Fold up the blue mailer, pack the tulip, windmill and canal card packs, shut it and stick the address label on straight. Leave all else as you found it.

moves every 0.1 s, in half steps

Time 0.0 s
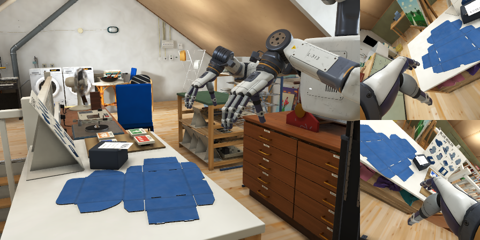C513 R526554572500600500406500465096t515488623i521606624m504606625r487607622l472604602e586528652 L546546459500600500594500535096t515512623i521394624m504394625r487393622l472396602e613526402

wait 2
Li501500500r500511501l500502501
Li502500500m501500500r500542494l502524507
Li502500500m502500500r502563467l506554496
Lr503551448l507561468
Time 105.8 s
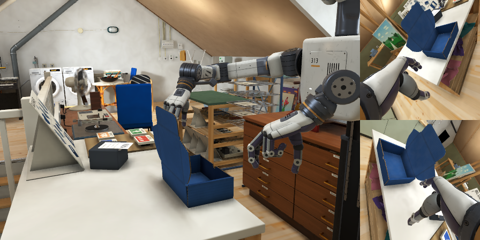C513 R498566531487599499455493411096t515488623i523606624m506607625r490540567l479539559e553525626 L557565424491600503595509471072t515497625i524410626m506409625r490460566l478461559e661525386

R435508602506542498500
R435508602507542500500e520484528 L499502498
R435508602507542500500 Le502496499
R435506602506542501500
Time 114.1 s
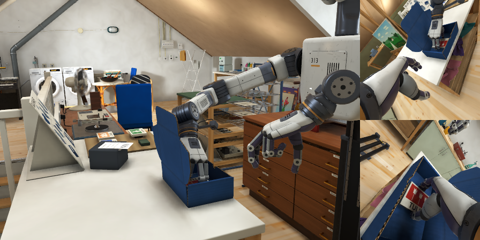C513 R512598476484599494536500407071t515502624i523588626m507589626r490543556l478542550e541542574 L557565424492600503595509471072t515497625i524410626m506409625r490460566l478461559e661524386

Rt501485498i500515499m500516500r500498503l500498504
Rt501483497i500517498m500516500r500497504l500499503
Rt500489498i500515497m500511499r500499505l501498506
Rt500497500i501509497r500499503l501499503
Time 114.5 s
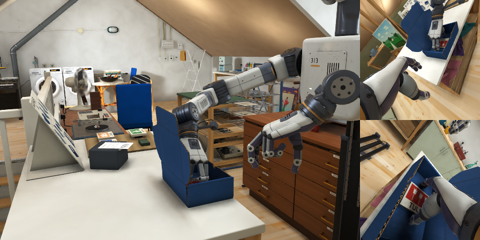C513 R512599476484599494536500407096t515487622i523604624m507605626r490541559l478540553e541542574 L557565424492600503595509471072t515497625i524410626m506409625r490460566l478461559e661524386

Rt500501501i501502500l500500502
Ri500498501r500500502l500500502
Rr500500502
R500492500r500500502
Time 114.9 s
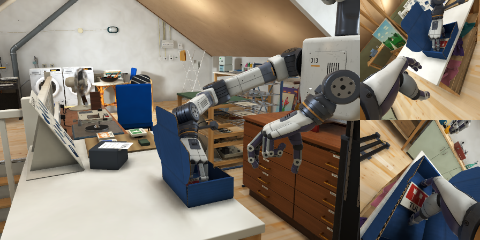C513 R512599476484599494536500407096t515487623i524606624m507606625r490541563l478540557e541542574 L557565424492600503595509471072t515497625i524410626m506409625r490460566l478461559e661524386

R502448506r500500502l500500502
R504402517498502501500r500500502
R499384544496512501500r500500502e485448562
R491404575494524499500l501500501e494452592
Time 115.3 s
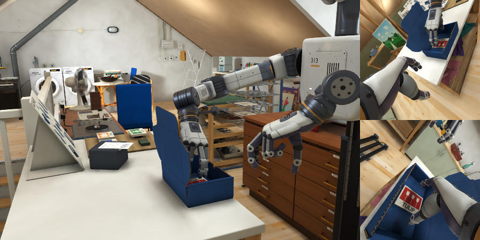C513 R513583479483598494533499406096t515487623i523606624m507606625r490540565l478539559e539536580 L557565424492600503595509471072t515497625i524410626m506409625r490460566l478461559e661524386

R477434604493538500500
R471462618492546499500
R464478626490552497500
R458482625489554495500
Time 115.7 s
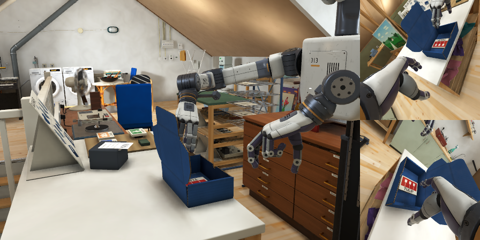C513 R507573502482598493504494400096t515487623i523606624m507606625r490540566l479539560e543531604 L557565424492600503595509471072t515497625i524410626m506409625r490460566l478461559e661524386

R451484622491556494500
R447488620493554493500e542478588
R443490618495550493500
R441490617498544494500
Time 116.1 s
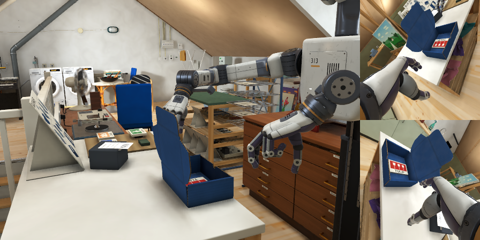C513 R497570526483598494467489406096t515487623i523606624m507606625r490540566l479539560e552527623 L557565424492600503595509471072t515497625i524410626m506409625r490460566l478461559e661525386

R440494620502538496500
R441498617503534498500
R439498619504532499500
R441498617506530498500
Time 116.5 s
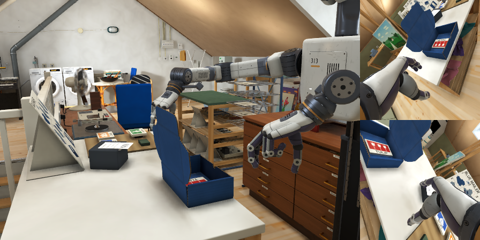C513 R486570547485599498447490416096t515487623i523606624m507606625r490540566l479539560e558525632 L557565424491600503595509471072t515497625i524410626m506409625r490460566l478461559e661525386

R439498619506528498500e519482523
R439498619506530498500
R439498619504530499500
R439498619504530499500
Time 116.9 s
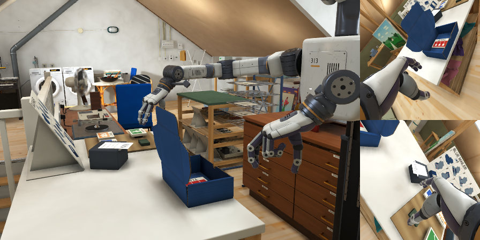C513 R473569574487599505429494430096t515487623i523606624m507606625r490540566l479539560e562522637 L557565424492600503595509471072t515497625i524410626m506409625r490460566l478461559e661525386

R440504620506530498500
R439510619506530498500
R441526615504528499500
R442540612504528499500e483506483
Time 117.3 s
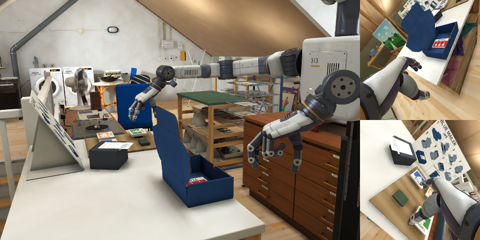C513 R461571598490599511416497446096t515487623i523606624m507606625r490540566l479539560e562523636 L557565424492600503595509471072t515497625i524410626m506409625r490460566l478461559e661525386

R444550608504528499500
R445554602504526499500
R453552589504524499500
R460542572504520499500
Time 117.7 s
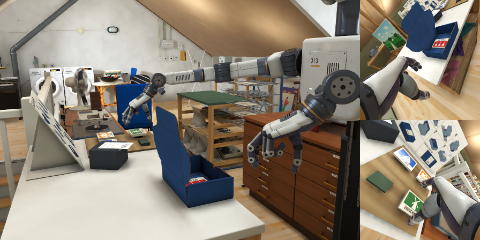C513 R451581619494599514407500462096t515487623i523606624m507606625r490540566l479539560e556526629 L557565424492600503595509471072t515497625i524410626m506409625r490460566l478461559e661524386

R475524542
hold
hold
hold
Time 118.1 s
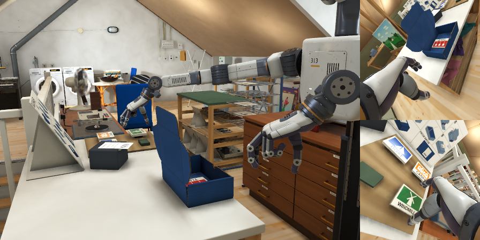C513 R448584624495599516406500467096t515487623i523606624m507606625r490540566l479539560e553527625 L557565424492600503595509471072t515497625i524410626m506409625r490460566l478461559e661524386

R500500500
R502504496t500506501i500495501m500494500
R510508490500498500500
R512516489t500508502i500499501m500498501
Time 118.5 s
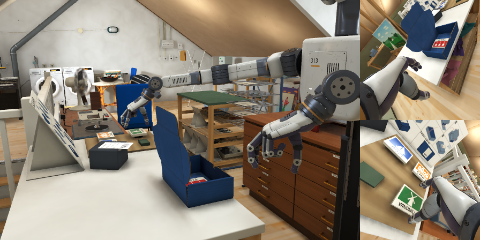C513 R448585624494599516406500467096t516490624i523602626m507603625r490540566l479539560e554527626 L557565424492600503595509471072t515497625i524410626m506409625r490460566l478461559e661524386

R508526494t500514503i500498501m500495501r500500498l500500498
R503536498t499500500i501501499m500499500r499500500l500499500
R499540498t500497499r500500501
R499530498r500500501l500500501
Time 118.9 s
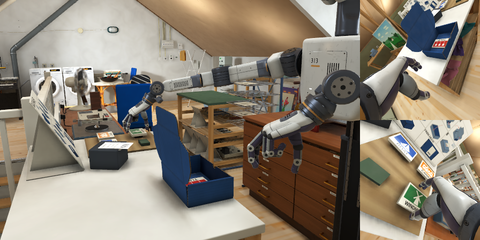C513 R450590623494599516406500466085t515498625i524599626m507599625r490540565l479539559e555530626 L557565424492600503595509471072t515497625i524410626m506409625r490460566l478461559e661524386

hold
Rt500499500
R500500500
R500500500
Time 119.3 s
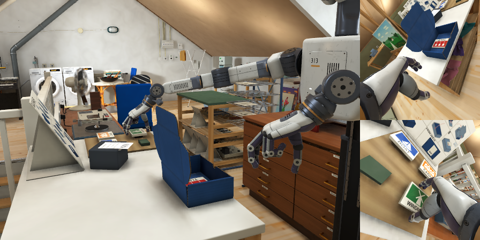C513 R449593622494599516406500466091t515494624i524600626m507600625r490540566l479539560e554531626 L557565424492600503595509471072t515497625i524410626m506409625r490460566l478461559e661524386

Rt500507500i500495500m500494500
Rt500512500i500489500m500488500
Rt500512500i500489500m500488500
Rt500510500i500489500m500488500
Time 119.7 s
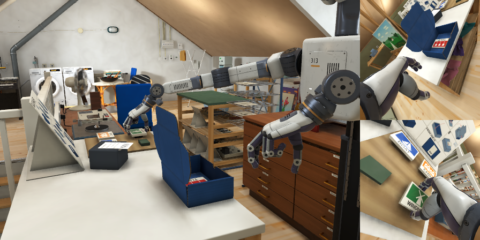C513 R449593622494599516406500466071t515504624i524590626m507590625r490540566l479539560e554531626 L557565424492600503595509471072t515497625i524410626m506409625r490460566l478461559e661524386

Rt500508500i499498500m500497500l500500499
Rt501526498i499490500m499490499r500500497l500500497
Rt503543493i498482500m499483497l501500497
Rt503546491i499479499m499479496r500500497
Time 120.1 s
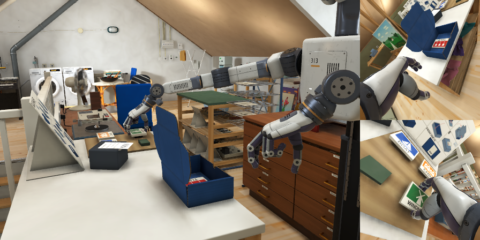C513 R449593622494599516406500466068t515506625i523590626m506589625r490540563l479539557e554531626 L557565424492600503595509471072t515497625i524410626m506409625r490460566l478461559e661524386

R500498500t503546489i499475498m500476495r500500497l501501497
R500484500
R500468500r500500497
R500452500r500500497l500500498
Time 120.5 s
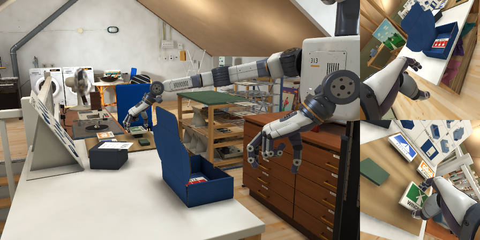C513 R449589623494599516406500466067t515507625i524589626m507589625r490540560l479540554e555530627 L557565424492600503595509471072t515497625i524410626m506409625r490460566l478461559e661524386

R500448500
R500462500t503542491i498478498m499478496r500501497l500500498
Rt502538493i498480499m499480497l500501498
Rt502534494i498482499m499482497
R500500500t502531495i499484499m499483497r499501499
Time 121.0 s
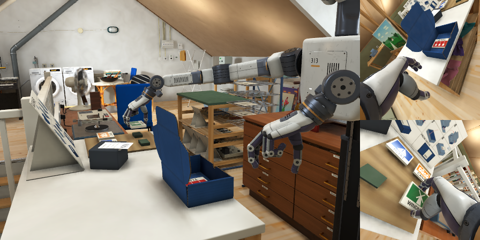C513 R450583622494599516406500466068t515506625i524589626m506589625r490541557l479541552e555527628 L557565424492600503595509471072t515497625i524410626m506409625r490460566l478461559e661524386

Rt501530496m500484498l500501499
R511488478500494500500t501532495r500501499e509486513
R531468439498484501500i499483499m500483497r500502499
R547450406497476502500
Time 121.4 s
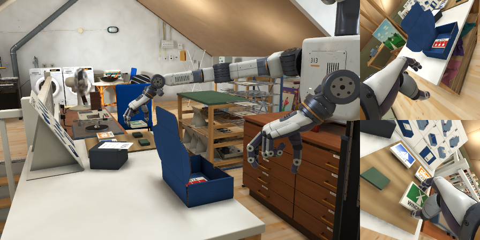C513 R451582620494599516407500463068t515506624i524589625m507589625r490542556l478542551e557525631 L557565424492600503595509471072t515497625i524410626m506409625r490460566l478461559e661524386

R556444392496474501500t502536494i498481499m499481497
R557448389496472501500t503537494
R556458388496472501500
R557472387494470502500
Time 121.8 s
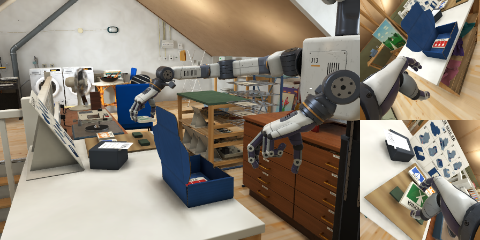C513 R463571596489599512416497445068t515506624i523589625m506589625r490543556l478542551e562522637 L557565424492600503595509471072t515497625i524410626m506409625r490460566l478461559e661524386

R559486383494470502500e503494505
R559496385496470501500
R558500381496470501500
R558502381494470499500
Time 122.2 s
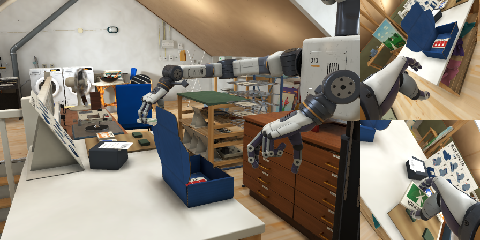C513 R473569575486599507428495431068t515506624i523589625m506589625r490543556l478542551e562522637 L557565424492600503595509471072t515497625i524410626m506409625r490460566l478461559e661524386

R559504383493470500500
R558502384494470502500
R558502384495470503500e475508471
R558502384497470502500
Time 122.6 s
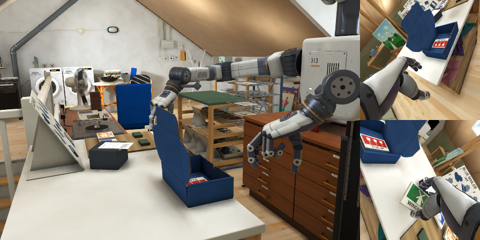C513 R486570549484599500446491416068t515506624i523589625m506589625r490543556l478542551e558525632 L557565424492600503595509471072t515497625i524410626m506409625r490460566l478461559e661524386

R558502384496470501500
R558504381498464501500
R557506382501458504500
R555510383503452505500t501537494i499481499e459514431
